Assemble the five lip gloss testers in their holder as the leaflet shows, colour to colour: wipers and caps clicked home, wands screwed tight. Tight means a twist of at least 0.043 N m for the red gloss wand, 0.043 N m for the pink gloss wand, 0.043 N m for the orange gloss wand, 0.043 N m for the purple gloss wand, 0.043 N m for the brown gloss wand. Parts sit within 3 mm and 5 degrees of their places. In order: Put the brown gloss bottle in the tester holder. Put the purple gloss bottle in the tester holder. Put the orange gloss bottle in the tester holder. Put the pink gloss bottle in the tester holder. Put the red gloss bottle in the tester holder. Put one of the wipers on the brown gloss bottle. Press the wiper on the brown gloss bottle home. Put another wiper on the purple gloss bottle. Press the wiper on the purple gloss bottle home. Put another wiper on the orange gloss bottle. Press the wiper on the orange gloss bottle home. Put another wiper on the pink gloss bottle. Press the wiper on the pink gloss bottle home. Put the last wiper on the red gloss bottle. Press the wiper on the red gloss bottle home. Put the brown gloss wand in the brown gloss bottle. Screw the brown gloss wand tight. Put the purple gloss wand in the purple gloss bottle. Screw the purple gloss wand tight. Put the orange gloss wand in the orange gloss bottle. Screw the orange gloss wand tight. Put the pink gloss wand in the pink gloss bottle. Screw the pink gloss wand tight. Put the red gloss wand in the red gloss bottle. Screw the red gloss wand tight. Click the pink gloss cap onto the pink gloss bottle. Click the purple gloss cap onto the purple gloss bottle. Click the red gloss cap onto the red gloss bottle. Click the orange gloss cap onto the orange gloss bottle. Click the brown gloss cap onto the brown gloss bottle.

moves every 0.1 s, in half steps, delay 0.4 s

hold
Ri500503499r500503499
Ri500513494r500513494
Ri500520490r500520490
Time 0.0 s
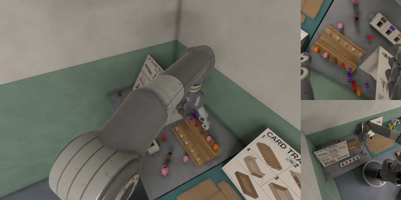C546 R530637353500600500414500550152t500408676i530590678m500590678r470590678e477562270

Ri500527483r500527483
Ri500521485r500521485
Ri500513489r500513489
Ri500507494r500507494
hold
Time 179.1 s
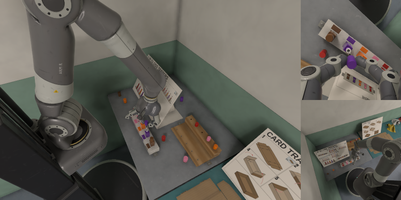C546 R487669371486599499413488549013t500481676i530605672m500518677r470594676e447520343

hold
hold
hold
R500510500
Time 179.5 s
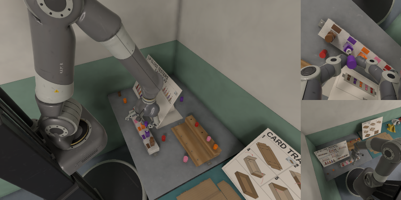C546 R487672371489599499413491549013t500481676i530605672m500518677r470594676e449520343

R500520500
R500528500
R500532500
R500530500
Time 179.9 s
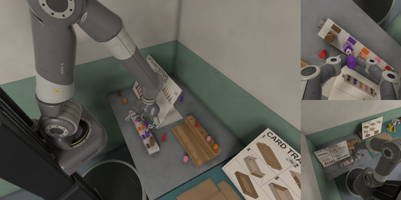C546 R487672371489599499413491549013t500481676i530605672m500518677r470594676e450521344

R500526500
R500522500
R498520499
R500520500
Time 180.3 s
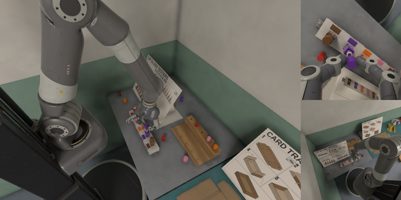C546 R486679371488599499413490549013t500481676i530605672m500518677r470594676e456524345

R500518500
R500512500t500509496m500486495
R500504500
hold
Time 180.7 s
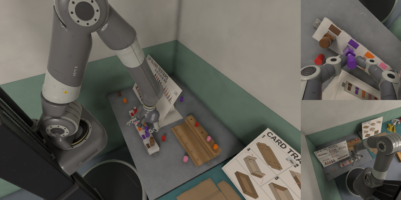C546 R486684371489599499413491549013t500481676i530605672m500518677r470594676e460526347

hold
hold
R500498500t500505498m500492497
Rt500501500m500499500
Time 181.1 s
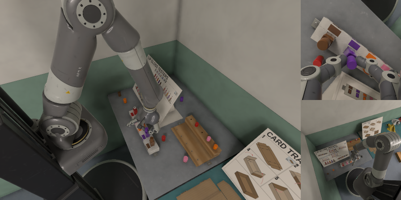C546 R486686371489599499413491549013t500481675i530605672m500518677r470594676e462527347

R500498500t500499500m500501500
Rt500497500m500502500
Rt500496500m500503500
Rt500492500i500505497m500507500r500507497
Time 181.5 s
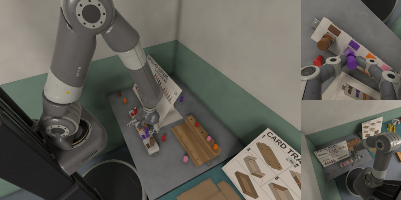C546 R486685371489599499413491549015t500481676i530605672m500519678r470594676e462527347

Ri500510493m500506500r500517491
R500498500501500498500t500496500i500513490m500503500r500522486
R500494500503500495500i500508494r500519487
R498490499504500493500i500508494r500513490
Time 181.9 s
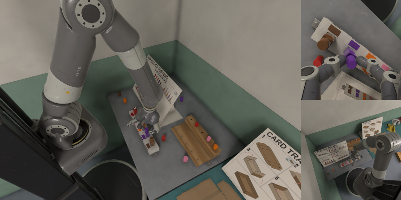C546 R487685371489599499413491549023t500476676i530606672m500523678r470596676e462527347

R498488499506500492500r500508494
R499490502504500493500i500505496r500505496
Ri500505495
R500498500i500505495
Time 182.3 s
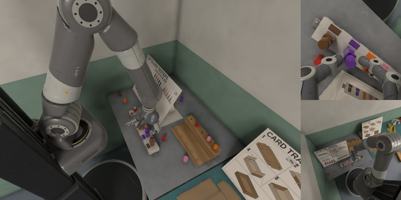C546 R486684371492600501413492549030t500472676i530616664m500526678r470620661e459525346

Rt500503500m500498500
Rt500505500m500495500
Rt500505500
Rt500505500m500495500
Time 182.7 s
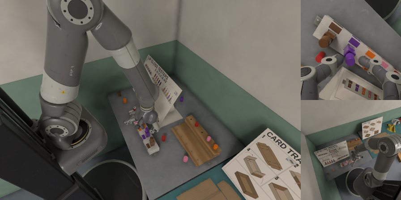C546 R486683371495600503413494548030t500472676i530620662m500526678r470625657e457524345

Rt500505500m500495500
Rt500505500m500495500
Rt500502500m500499500
Rt500503499i500505496m500494498r500499501
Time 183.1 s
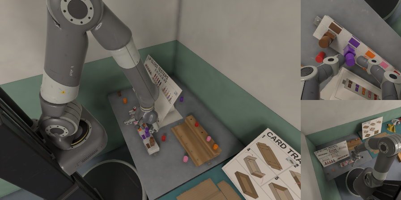C546 R486683371495600503413494549020t500477676i530619662m500521678r470625657e457524345

Rt500507497i500501499m500487495r500496504
Rt500511495i500496503m500482492r500492507
Ri500493506m500483493r500491507
Rt500511496i500494505m500483493r500492507
Ri500496503r500492506
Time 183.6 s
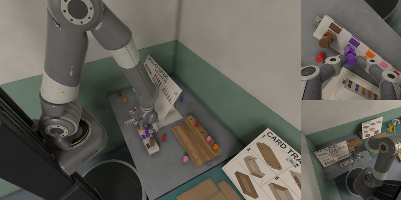C546 R486683371495600503413494549015t500480676i530620661m500519678r470624658e457524345

Ri500496503r500492505
Rr500492505
hold
R500502500i500499501r500494504
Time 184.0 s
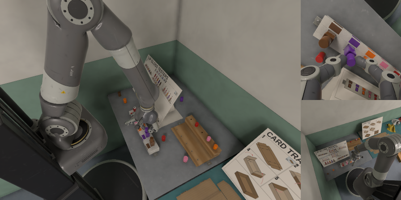C546 R486683371495600503413494549013t500481675i530612668m500517677r470614666e457524345

R500506500
R500506500
Rr500500499
hold
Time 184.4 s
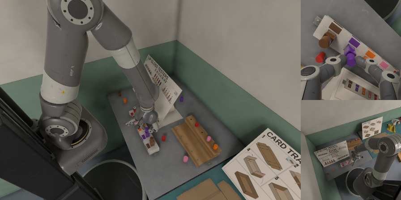C546 R486683371495600503413494549013t500481675i530609670m500517677r470605672e457524345

Ri500499500r500500499
R500504500500502500500m500483494r500495502
R500504500500526500500i500498501r500493503
R498504499500558500500i500495503
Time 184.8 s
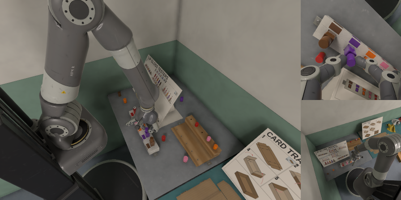C546 R486683371495600503413494548013t500481675i530608670m500517677r470601674e457524345

R497504501500586500500
R498504499500606500500
R498504499500614500500
R499504502500614500500
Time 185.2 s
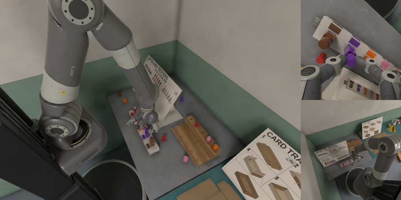C546 R487683371495600504420494560013t500481675i530606671m500517677r470596675e456524346

R497504501500616500500
R498504499500616500500
R500502500500616500500
R499502502500616500500
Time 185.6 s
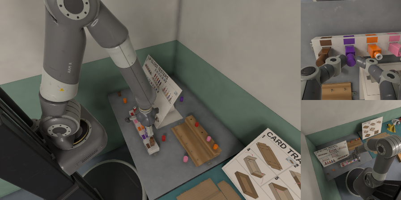C546 R486683371499600506487494599013t500481675i530602673m500517677r470595676e453523351

R497504501500616500500
R497504501500614500500e472508556
R499502502500614500500
R499502502500618500500
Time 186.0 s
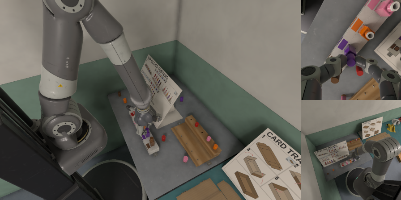C546 R486683371504600504568494573013t500481675i530602674m500517677r470595676e448522358

R499502502498618499500
R500502500499616502500
R499502502500616500500
R500502500498616499500
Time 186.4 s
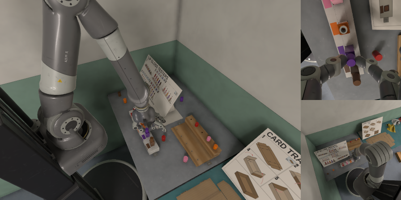C546 R486683371506600500600494494013t500481675i530602674m500517678r470595676e442524370

R500502500500614500500
R502502501500614500500
R502502501500616500500
R500502500500616500500
